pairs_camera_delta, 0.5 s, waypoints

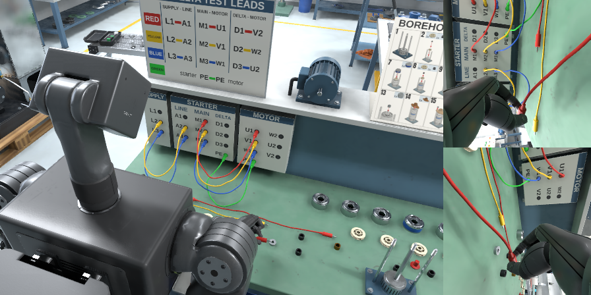R 109 265 1008, 65 66 38, 30 -68 67, 3, tips 12 29 104, 13 50 106, 5 38 54, -8 35 49, -18 34 44. L -264 148 1150, -45 25 86, -65 56 -51, 2, tips 12 -28 105, 13 -49 106, 6 -37 54, -8 -35 48, -18 -35 44. Base. Camera 889, 2 -79 -61

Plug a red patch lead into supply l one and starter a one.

R: position x=-55 y=-106 z=+41 rotation rx=+3.5 ry=-15.7 rz=-18.9 grip=-3 thumb thumb_x=+2 thumb_y=+12 thumb_z=-4 index index_x=+2 index_y=-12 index_z=-4 middle middle_x=+0 middle_y=-1 middle_z=+0 ring ring_x=+0 ring_y=+1 ring_z=-1 little little_x=+0 little_y=+0 little_z=-1 | L: position x=+3 y=-76 z=+4 rotation rx=+5.9 ry=+13.4 rz=+12.9 grip=-2 thumb thumb_x=+2 thumb_y=-13 thumb_z=-4 index index_x=+2 index_y=+13 index_z=-5 middle middle_x=+0 middle_y=+0 middle_z=+0 ring ring_x=+0 ring_y=+0 ring_z=+0 little little_x=+0 little_y=+0 little_z=+0 | base forward=+0 left=+0 turn_left=+0.0
